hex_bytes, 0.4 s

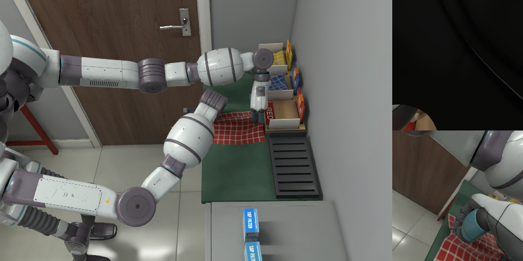R -24 1076 917, 1 100 -1, 4 1 100, 0, tips 21 53 150, 29 69 154, 6 66 153. L 168 1075 909, 0 100 0, 5 0 100, 0, tips 19 -50 152, 29 -65 154, 5 -65 153. Base. Camera 1125, -6 78 62, 100 8 0

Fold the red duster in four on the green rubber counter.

7FD7F97A4800800800FFF8008008008008008008008008007FF80079E800800800FFF800800800800800800800800800800800800
